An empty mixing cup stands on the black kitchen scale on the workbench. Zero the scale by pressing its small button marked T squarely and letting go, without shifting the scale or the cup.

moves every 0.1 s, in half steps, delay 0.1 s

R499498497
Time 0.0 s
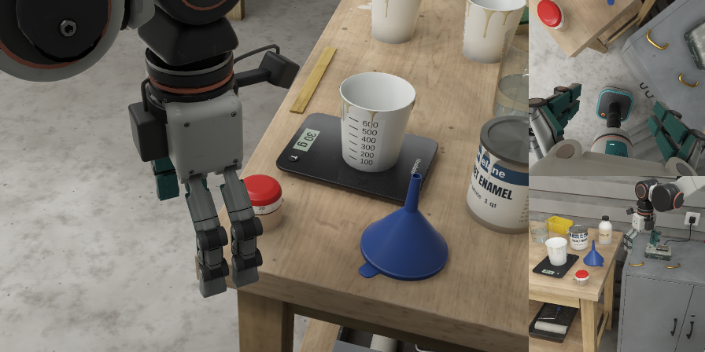C538 R487599357500600500538500408120e406470305

R501498509
R505496527500502500500
R509496550500506500500
R514498571500508500500
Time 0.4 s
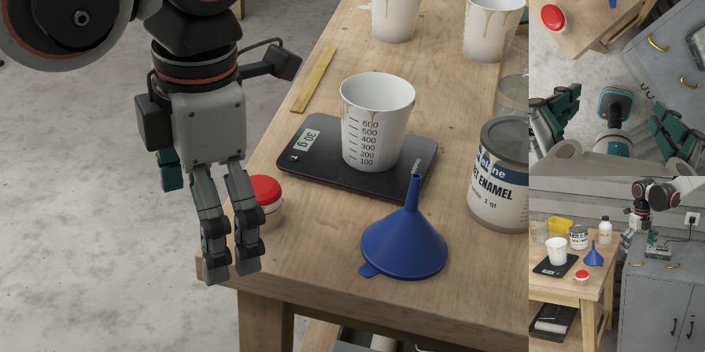C538 R488599363500600499536500407120e409471308

R518500588500508500500
R518500599503508499500
R519500603503508499500
R520502604502510501500
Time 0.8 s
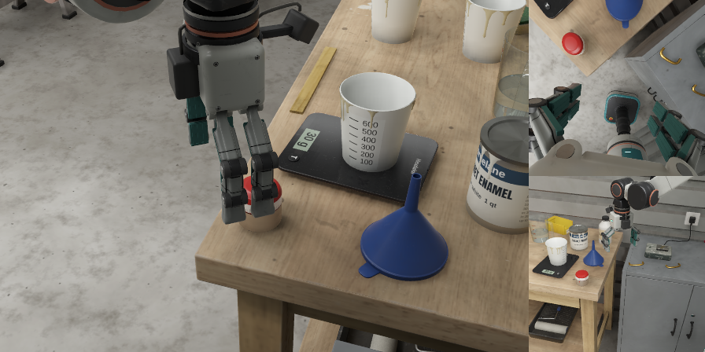C538 R492600385500600499530499405120e415477319

R520506604502510501500
R520510604503510499500
R520514604503510499500
R519520601503510499500
